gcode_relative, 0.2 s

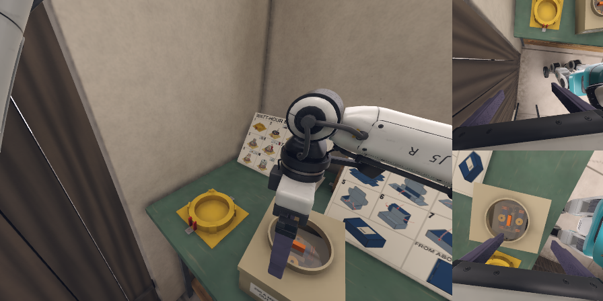R 403 53 194, 0 0 -100, -100 -3 0, 128. L 140 506 412, 0 0 -100, 0 -100 0, 128. Base. Head 30 28. Camera 149 45 514, 77 44 -46, 50 -87 0

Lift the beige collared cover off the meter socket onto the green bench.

T1 G91 G1 X-0.3 Y0.6 Z-0.1
T2 G91 G1 X-1.1 Y0.1 Z0.1
M100 (base) 0.0 0.0 -2.3
